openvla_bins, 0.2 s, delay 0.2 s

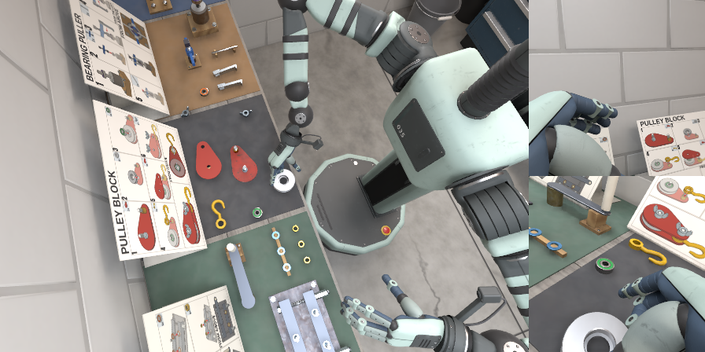R 64 1 950, 24 69 69, -88 45 -15, 60, tips 13 -11 103, 13 88 104, 5 36 63, -8 34 56. L 179 197 519, -55 -47 69, 83 -22 51, 81, tips 13 10 103, 18 -89 104, 3 -89 105, -11 -90 102. Base. Camera 957, 1 -30 -95

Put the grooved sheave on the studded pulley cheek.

127 131 138 128 127 128 191 128 128 128 128 128 128 128 128 128 128 128 128 128 128 128 128 128 128 255 128 128 128 128 128 128 128 128 128 128 128 128 128 128 128
